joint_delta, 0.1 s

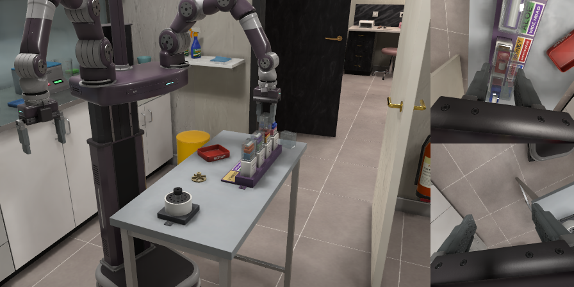R joints 59 16 31 101 0 32 -59, 246 -496 260, 0 0 -100, 0 100 0, 94. L joints 13 36 28 86 0 30 94, 469 281 188, 0 0 -100, -95 -31 0, 41. Torso joints 899. Base. Camera 1335 -962 696, -62 68 -38, 74 67 -1

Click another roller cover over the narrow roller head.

L500532511484500472500486 B500500500
